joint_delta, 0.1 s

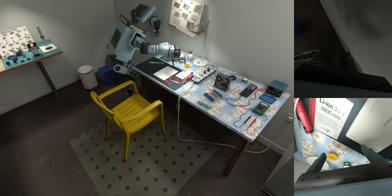R joints 87 105 -60 86 111 -69 -81, 394 -673 88, 30 11 -95, -85 49 -21, 110. L joints 138 24 -100 105 90 -100 -32, 503 133 101, 11 33 -94, 93 -36 -1, 18. Torso joints 280. Base. Camera -475 -2028 1035, 24 71 -66, 92 -38 -6

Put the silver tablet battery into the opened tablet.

R484480498410521489586500 L500500500499500500500500 B500500500
